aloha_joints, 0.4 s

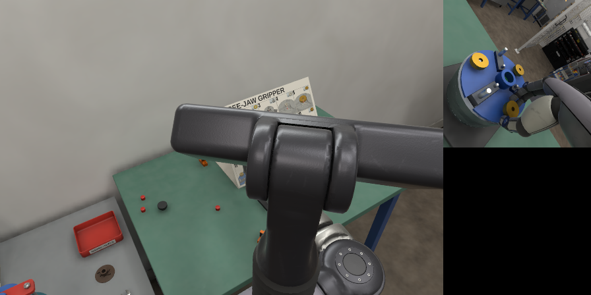R joints 99 3 -43 43 22 -96 140, 502 -356 960, 0 0 -100, -98 -18 0, 26, tips 14 21 105, 20 59 105, 6 59 105, -8 36 47. Torso joints 834. Base. Camera -73 125 1721, 68 -35 -64, -50 -87 -5
[1.729, 0.045, -0.756, 0.751, 0.386, -1.675, 2.450, 0.32, 0.014, 0.021, 0.105, 0.020, 0.059, 0.105, 0.006, 0.059, 0.105, -0.008, 0.036, 0.047, 0.834, 0.000, 0.000, 0.000]

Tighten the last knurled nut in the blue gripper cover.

[1.988, -0.264, -0.680, 1.443, 0.118, -0.827, 1.678, 0.34, 0.014, 0.020, 0.105, 0.020, 0.059, 0.105, 0.006, 0.059, 0.105, -0.008, 0.035, 0.051, 0.834, 0.000, 0.000, 0.000]
